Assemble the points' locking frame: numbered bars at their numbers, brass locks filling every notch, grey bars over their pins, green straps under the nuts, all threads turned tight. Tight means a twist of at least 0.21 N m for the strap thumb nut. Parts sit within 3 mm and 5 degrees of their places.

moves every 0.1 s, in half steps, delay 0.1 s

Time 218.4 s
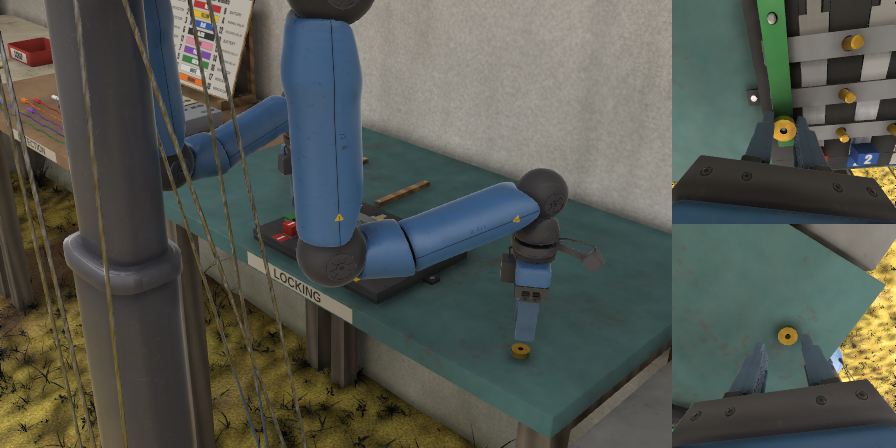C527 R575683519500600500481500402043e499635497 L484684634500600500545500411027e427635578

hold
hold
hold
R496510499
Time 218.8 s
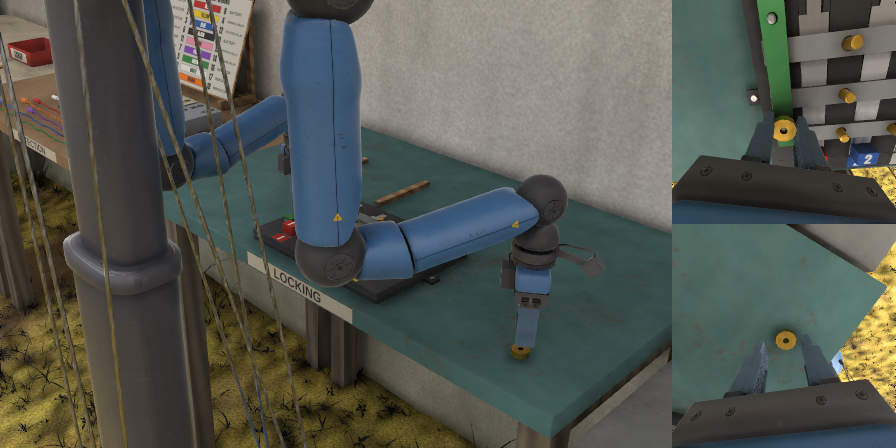C527 R575684519500600500481500402043e499635497 L484684634500600500545500411027e427635578

R494520498
R496528499
R498532499
R498528499
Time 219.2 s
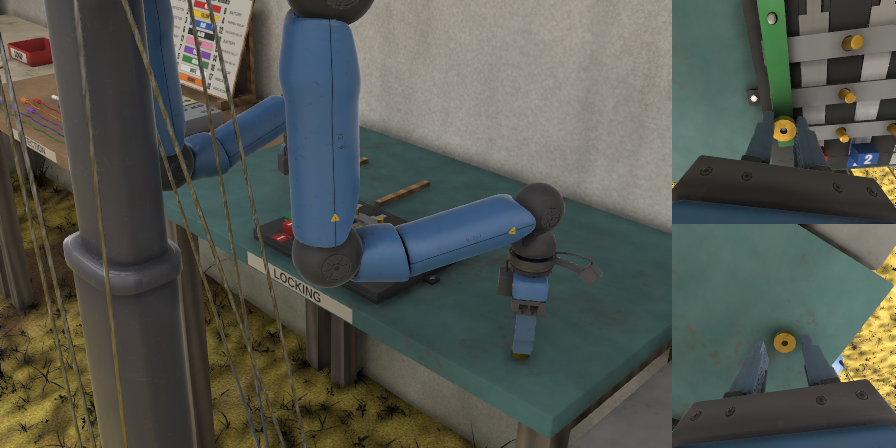C527 R574689519500600500481500402043e498635497 L484684634500600500545500411027e427635578

R500520500500502500460
R500512500500502500460
R500504500500500500460
hold
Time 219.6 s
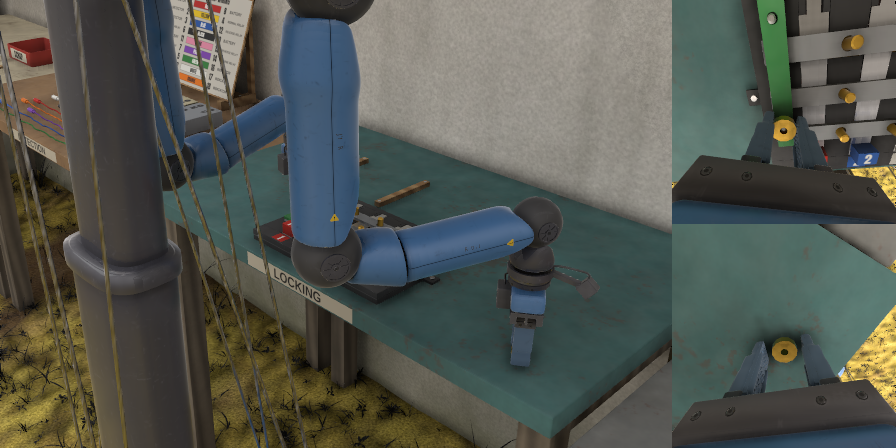C527 R574693518500600500480500402043e498635497 L484684634500600500545500411027e427635578

R500500500500500500460
hold
hold
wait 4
R500486500
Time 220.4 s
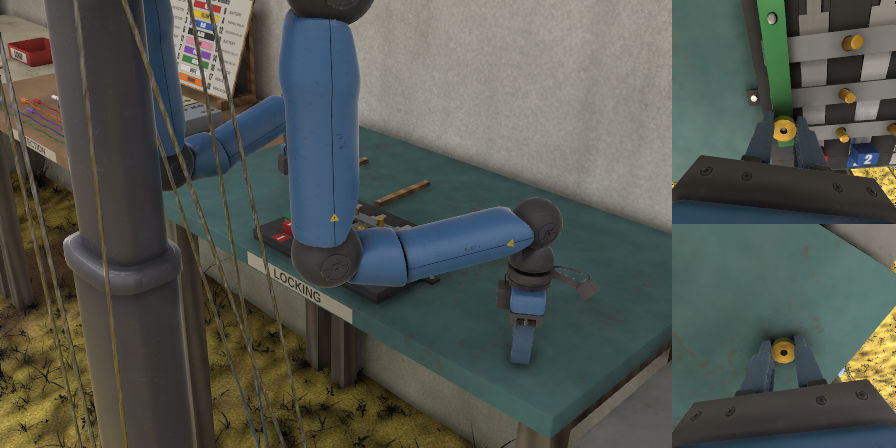C527 R574694518500600500480500402028e498635497 L484684634500600500545500411027e427635578

R500470500
R496450505500496500500
R492436514500494500500
R485444534500488500500
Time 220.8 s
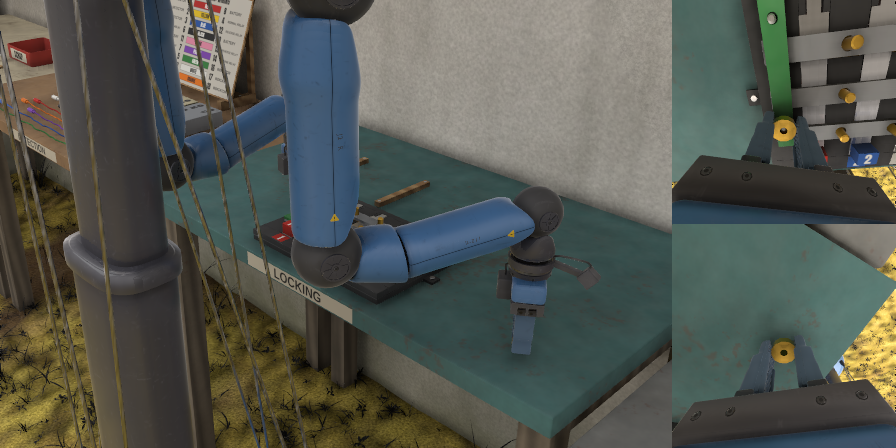C527 R574687519500600500481500402028e498635497 L484684634500600500545500411027e427635578

R478462557500478500500
R466480578502468501500
R453492595502460501500
R439500602500452500500
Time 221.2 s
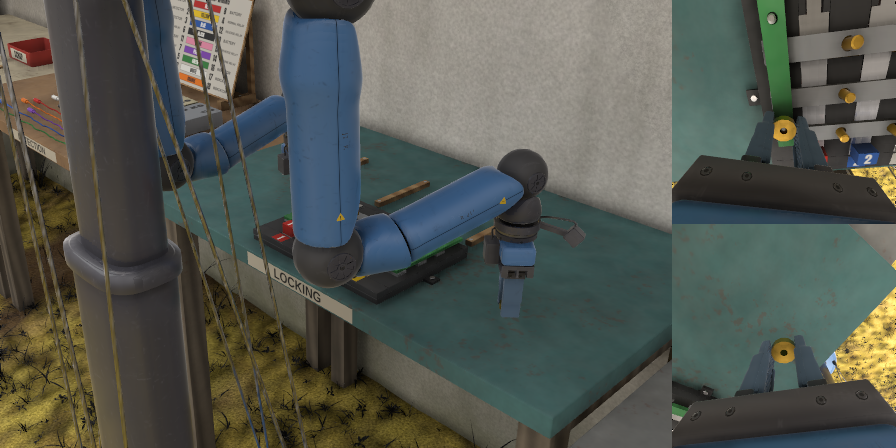C527 R569678531500600500497500400028e498635497 L484684634500600500545500411027e427635578

R430500601502446501500
R424500596502442501500
R424500593502442501500
R429502596502446501500
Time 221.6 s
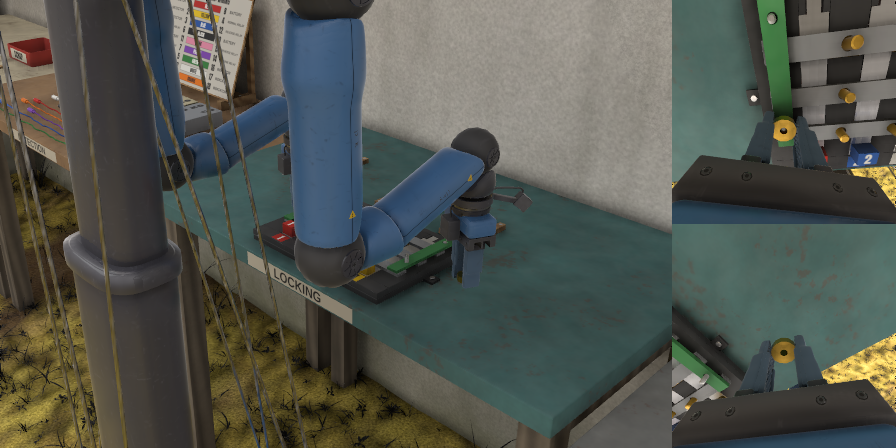C527 R554678553501600499537499407028e499635497 L484684634500600500545500411027e427635578

R436500597502452501500
R446500587502462501500
R456500572502470501500
R469504549502480501500
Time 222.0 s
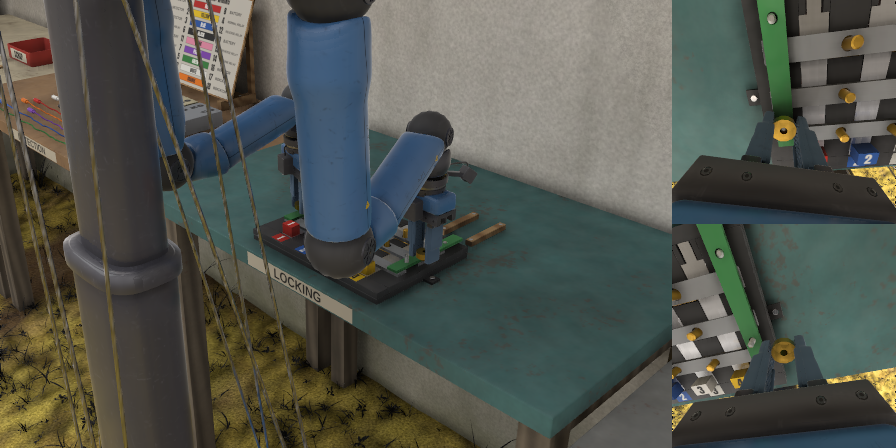C527 R539678573501600499567499426028e503635504 L484684634500600500545500411027e427635578

R482506529502488501500
R493504512502494501500
hold
hold
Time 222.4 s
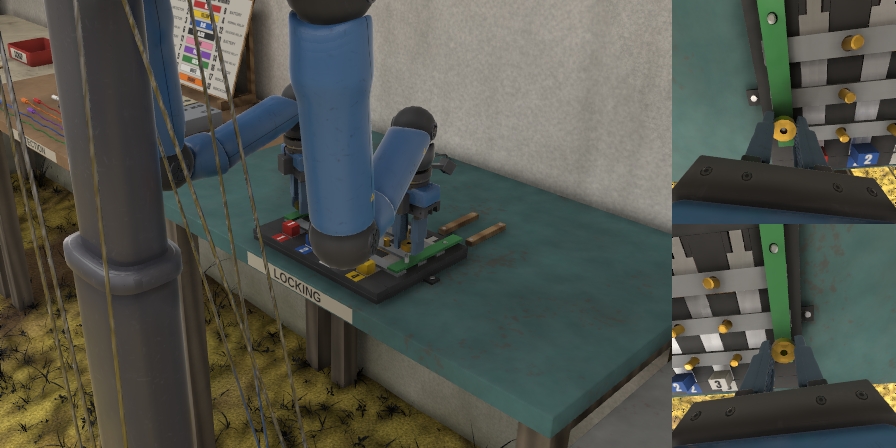C527 R535679581500600500575500434028e504634508 L484684634500600500545500411027e427635578

R500500500
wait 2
R498500499
hold
R500500500
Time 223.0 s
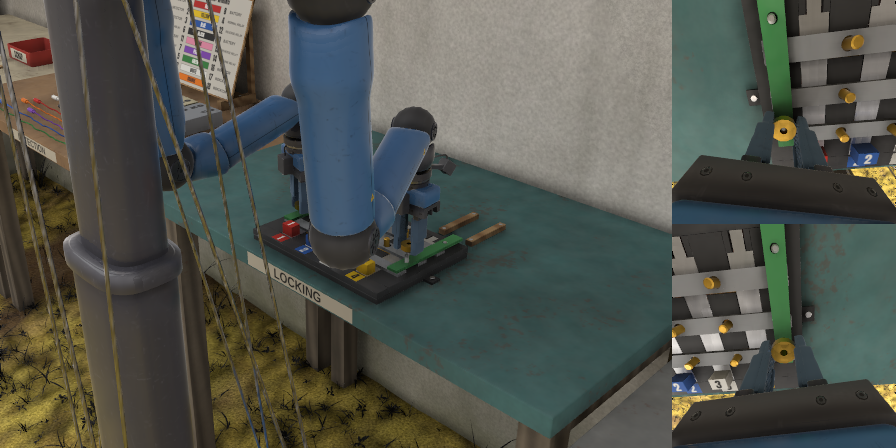C527 R534679581500600500575500434028e504634508 L484684634500600500545500411027e427635578

hold
hold
R498502499
R497506500
R498508499
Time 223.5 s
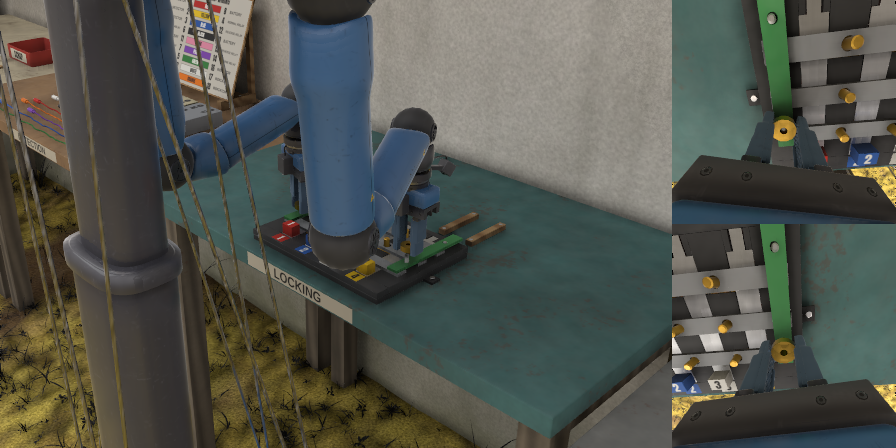C527 R534680580500600500575500434028e504634508 L484684634500600500545500411027e427635578

R500508500
R500510500
R500512500
R500512500
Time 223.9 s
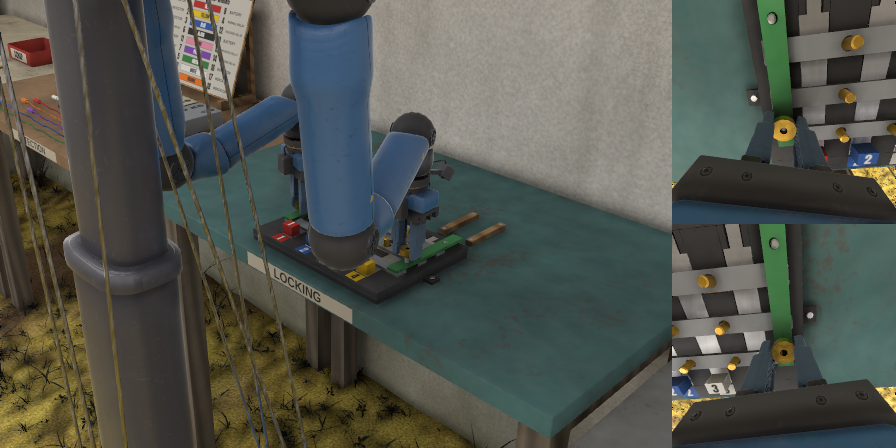C527 R534682580500600500575500434027e503634508 L484684634500600500545500411027e427635578

R500510500
hold
hold
R500502503500546500500 L501500498500548500500
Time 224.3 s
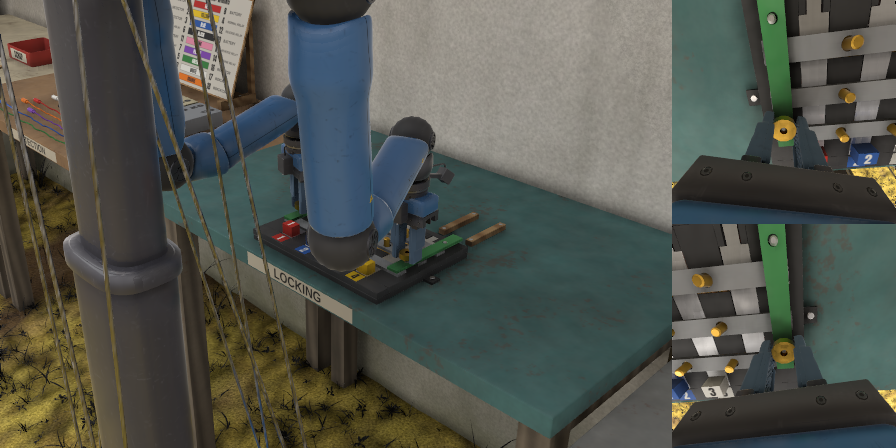C527 R534683580500600500575500434027e503635507 L484684634500600500545500411027e428635578

R500502503500594500500 L501500498500594500500
R500502503500610500500 L500500497500608500500
R500502503500610500500 L498500499500610500500
R500502503500610500500 L498500499502610501500
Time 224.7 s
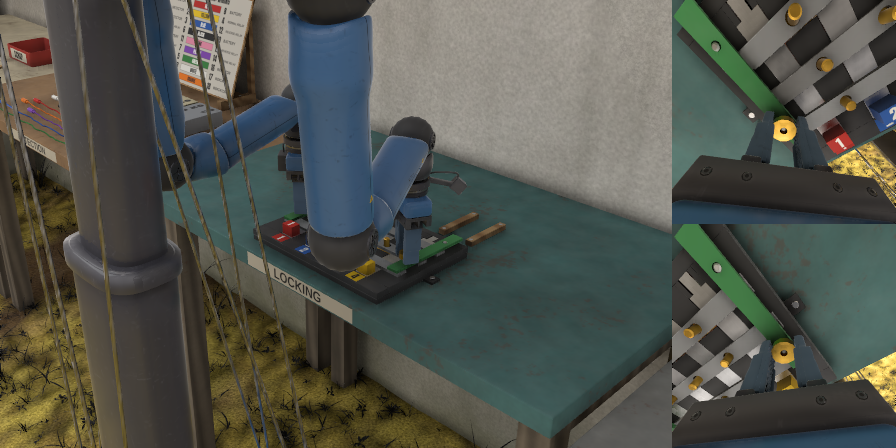C527 R534683580500600500519500402027e503635507 L484684634501600500480500402027e427635578

R500502503500610500500 L498500499502610501500
R500502503500610500500 L500500500500610500500
R500502503500612500500 L500500500500610500500
R500502503500612500500 L500500500500608500500
